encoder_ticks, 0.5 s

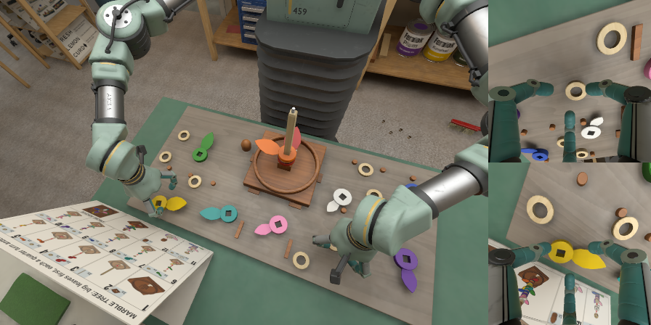R joints 90 28 -113 56 -101 83 89, 632 -277 56, 0 0 -100, -5 100 0, 64, tips 0 -40 142, 35 20 142, -35 20 142. L joints 83 33 -98 75 -120 91 -59, 586 225 49, 0 0 -100, 26 -97 1, 53, tips 0 34 136, 30 -17 135, -30 -17 136. Torso joints 409. Base. Camera 734 94 684, -40 -25 -88, -37 92 -10
3071,2369,758,2686,903,2997,3055,64,0,-40,142,35,20,142,-35,20,142,2997,2420,930,2903,685,3088,1377,53,0,34,136,30,-17,135,-30,-17,136,409,0,0,2048

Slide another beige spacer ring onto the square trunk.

3071,2369,758,2686,903,2997,3055,64,0,-40,142,35,20,142,-35,20,142,2961,2404,927,2869,679,3057,1378,53,0,34,136,30,-18,135,-30,-17,136,409,0,0,2048
